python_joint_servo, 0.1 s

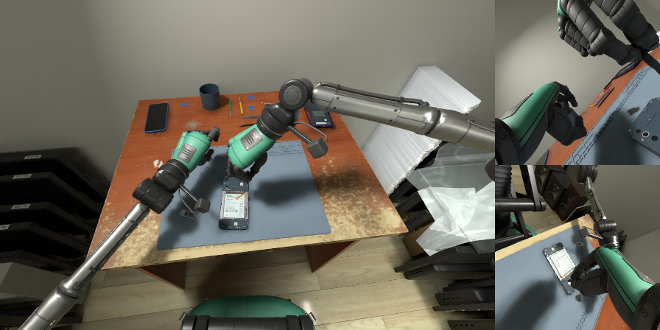R joints 84 36 -86 101 102 -64 -58, 427 -1 846, 10 -2 -99, -42 90 -6, 0, tips 13 38 124, 21 48 122, 4 54 123, -9 33 67, -19 34 62. L joints 6 29 -24 111 -5 -8 22, 548 96 825, 73 -26 -63, -52 38 -76, 10, tips 17 -29 107, 18 -65 108, 6 -43 74, -10 -40 66, -21 -40 60. Torso joints 217. Base. Head 0 44. Camera 148 0 1258, 60 0 -80, 0 -100 0
right.servo_j([1.464, 0.633, -1.503, 1.769, 1.782, -1.110, -1.018])
right.gripper.move(0.000)
right.move_thumb(0.013, 0.038, 0.124)
right.move_index(0.021, 0.048, 0.122)
right.move_middle(0.004, 0.054, 0.123)
right.move_ring(-0.009, 0.033, 0.067)
right.move_little(-0.019, 0.034, 0.062)
left.servo_j([0.101, 0.512, -0.412, 1.935, -0.084, -0.145, 0.380])
left.gripper.move(0.010)
left.move_thumb(0.017, -0.029, 0.107)
left.move_index(0.018, -0.065, 0.108)
left.move_middle(0.006, -0.043, 0.074)
left.move_ring(-0.010, -0.040, 0.066)
left.move_little(-0.021, -0.040, 0.060)
torso.move(0.217)
base.move(0.000, 0.000, 0.000)
head.move(0.003, 0.766)

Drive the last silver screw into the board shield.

right.servo_j([1.464, 0.641, -1.507, 1.784, 1.761, -1.087, -0.966])
right.move_thumb(0.011, 0.046, 0.122)
right.move_index(0.020, 0.047, 0.122)
right.move_middle(0.005, 0.049, 0.120)
right.move_little(-0.018, 0.034, 0.063)
left.move_thumb(0.017, -0.028, 0.107)
left.move_ring(-0.010, -0.040, 0.065)
head.move(0.004, 0.766)
